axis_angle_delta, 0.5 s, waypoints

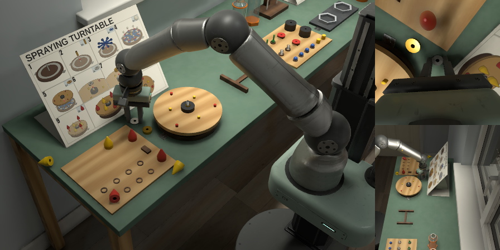R 240 -541 12, 0 0 -100, 62 -79 0, 27. Camera 882 282 978, -53 -49 -69, -68 73 1

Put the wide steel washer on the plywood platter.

position: -1.4 1.5 5.0; rotation: 1.00 0.00 0.04 0.5; gripper: 2.4
